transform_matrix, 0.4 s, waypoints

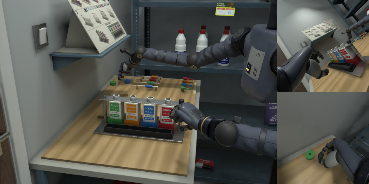R 660 -624 50, 41 12 -91, 29 -96 0, 6, tips 15 31 124, 16 62 126, 6 44 68, -10 40 60, -21 39 54. L 469 201 149, 44 -63 -64, -37 53 -77, 24, tips 15 -20 124, 15 -74 126, 7 -43 74, -10 -40 66, -22 -39 60. Base. Camera 659 1127 610, -6 -93 -35, -100 7 -1
right matrix: 0.866 0.292 0.406 0.660 0.266 -0.956 0.120 -0.624 0.423 0.004 -0.906 0.050; gripper: 0.006; thumb: 0.015 0.031 0.124; index: 0.016 0.062 0.126; middle: 0.006 0.044 0.068; ring: -0.010 0.040 0.060; little: -0.021 0.039 0.054
left matrix: -0.819 -0.371 0.438 0.469 -0.574 0.526 -0.628 0.201 0.003 -0.766 -0.643 0.149; gripper: 0.024; thumb: 0.015 -0.020 0.124; index: 0.015 -0.074 0.126; middle: 0.007 -0.043 0.074; ring: -0.010 -0.040 0.066; little: -0.022 -0.039 0.060
base: 0.000 0.000 0.000

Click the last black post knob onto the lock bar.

right matrix: 0.814 0.439 0.380 0.652 0.399 -0.898 0.184 -0.527 0.422 0.001 -0.907 0.073; gripper: 0.000; thumb: 0.017 0.047 0.119; index: 0.018 0.045 0.120; middle: 0.006 0.044 0.064; ring: -0.010 0.041 0.058; little: -0.021 0.041 0.052
left matrix: -0.819 -0.371 0.438 0.469 -0.574 0.525 -0.628 0.201 0.003 -0.766 -0.643 0.149; middle: 0.006 -0.043 0.074; little: -0.022 -0.039 0.059
